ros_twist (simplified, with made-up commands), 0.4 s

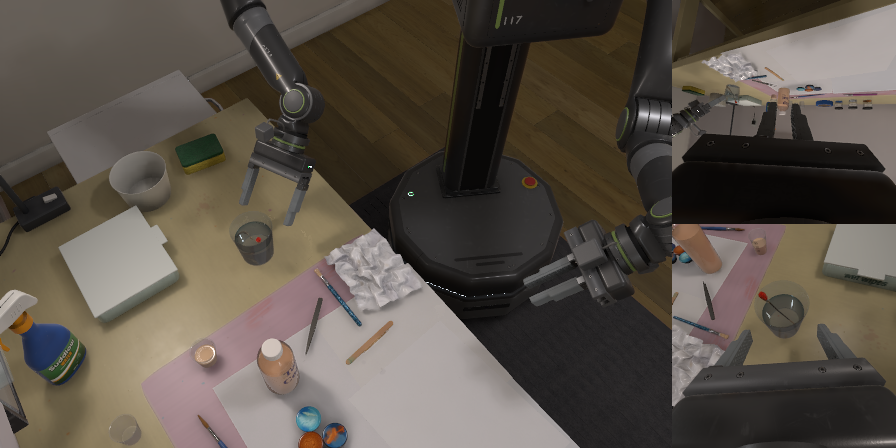R 365 -553 832, 60 -42 -68, -58 -82 0, 92. L 635 -134 921, 4 -80 -60, 100 6 0, 20. Camera 1043 -421 1709, -58 0 -81, 8 100 -6

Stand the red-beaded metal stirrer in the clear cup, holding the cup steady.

right_twist: {linear: {x: -0.022, y: 0.019, z: 0.015}, angular: {x: 0.00, y: 0.00, z: 0.00}}
right_gripper: {position: 0.092}
left_twist: {linear: {x: 0.000, y: 0.000, z: 0.000}, angular: {x: 0.00, y: 0.00, z: 0.00}}
left_gripper: {position: 0.020}
